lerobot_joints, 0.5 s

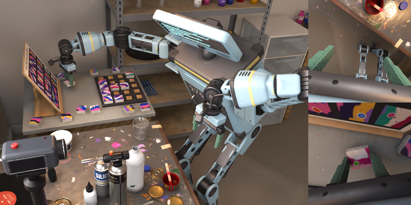R joints 115 72 -91 55 -88 83 -19, 488 -678 46, 0 -1 -100, 3 -100 1, 45. L joints 10 135 39 140 127 -65 65, 325 218 212, 0 -2 -100, 0 -100 2, 110. Torso joints 353. Base. Camera 1082 816 1026, -52 -63 -58, -80 60 5
{"right_j1.pos": 114.7, "right_j2.pos": 71.9, "right_j3.pos": -91.0, "right_j4.pos": 55.3, "right_j5.pos": -88.1, "right_j6.pos": 83.0, "right_j7.pos": -18.6, "right_grip.pos": 41, "left_j1.pos": 10.5, "left_j2.pos": 135.2, "left_j3.pos": 39.4, "left_j4.pos": 139.6, "left_j5.pos": 127.2, "left_j6.pos": -64.9, "left_j7.pos": 65.0, "left_grip.pos": 100, "t1.pos": 352.9, "forward.pos": 0.0, "left.pos": 0.0, "turn_left.pos": 0.0}

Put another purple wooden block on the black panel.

{"right_j1.pos": 114.6, "right_j2.pos": 86.2, "right_j3.pos": -89.1, "right_j4.pos": 87.3, "right_j5.pos": -90.6, "right_j6.pos": 84.5, "right_j7.pos": 35.2, "right_grip.pos": 30, "left_j1.pos": 10.4, "left_j2.pos": 135.3, "left_j3.pos": 39.4, "left_j4.pos": 139.6, "left_j5.pos": 127.2, "left_j6.pos": -64.9, "left_j7.pos": 65.0, "left_grip.pos": 100, "t1.pos": 352.9, "forward.pos": -0.1, "left.pos": -0.1, "turn_left.pos": 0.0}
